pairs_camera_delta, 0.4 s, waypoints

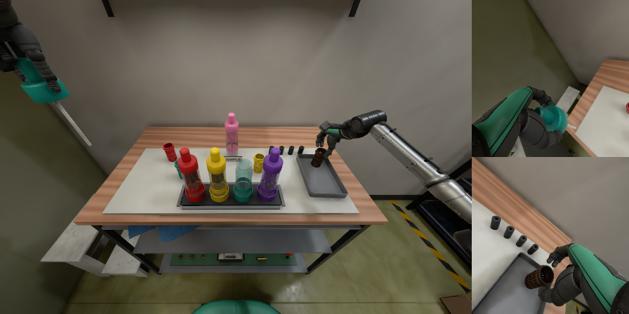R 363 -32 653, 3 72 69, 2 -69 72, 51, tips 15 14 125, 24 80 125, 6 80 125, -10 40 61, -22 40 55. L -397 -154 326, 1 75 66, 91 27 -31, 50, tips 15 -14 124, 24 -78 125, 6 -80 126, -10 -43 56, -22 -42 51. Base. Head 0 38. Camera 521, 0 -75 -67

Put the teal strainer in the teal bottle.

R: position x=-26 y=-22 z=-24 rotation rx=-0.1 ry=-2.4 rz=-2.1 grip=+1 thumb thumb_x=+0 thumb_y=+0 thumb_z=+0 index index_x=+0 index_y=+0 index_z=+0 middle middle_x=+0 middle_y=+0 middle_z=+0 ring ring_x=+0 ring_y=+0 ring_z=+2 little little_x=+1 little_y=-1 little_z=+5 | L: position x=+0 y=+0 z=+0 grip=-15 thumb thumb_x=+4 thumb_y=-44 thumb_z=-15 index index_x=-2 index_y=+21 index_z=-5 middle middle_x=-1 middle_y=+25 middle_z=-7 ring ring_x=+0 ring_y=+0 ring_z=+0 little little_x=+0 little_y=+0 little_z=+0 | base forward=+0 left=+0 turn_left=+0.0
